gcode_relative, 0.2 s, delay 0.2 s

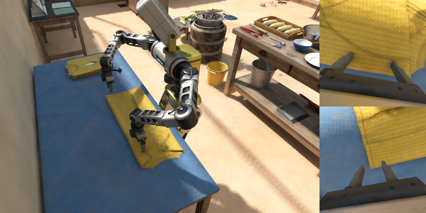R 381 -254 882, 0 0 -100, -1 100 0, 50. L 362 251 828, 0 0 -100, 0 100 0, 108. Base. Camera 605 1036 1795, -32 -69 -65, -90 43 0

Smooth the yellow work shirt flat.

T2 G91 G1 X0.1 Y0.0 Z-0.8
